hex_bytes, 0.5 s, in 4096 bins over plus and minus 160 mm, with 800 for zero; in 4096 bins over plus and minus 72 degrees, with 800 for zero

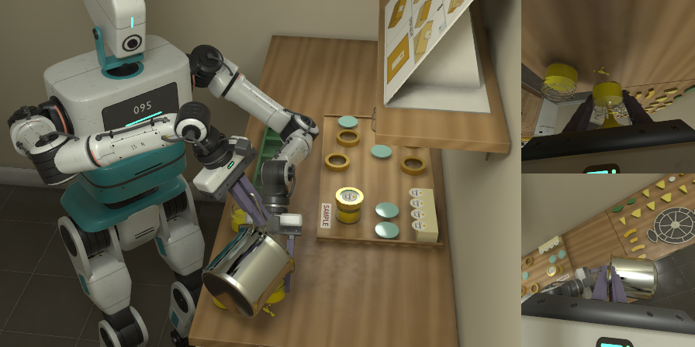R -10 970 1105, 47 88 -1, -59 30 -75, 6. L 9 1210 1139, -6 71 -70, 100 0 -9, 65. Base. Camera 1290, -1 61 79, 100 1 0

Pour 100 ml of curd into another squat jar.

8059997E290480386BFFF8008008008008008008EC800800800
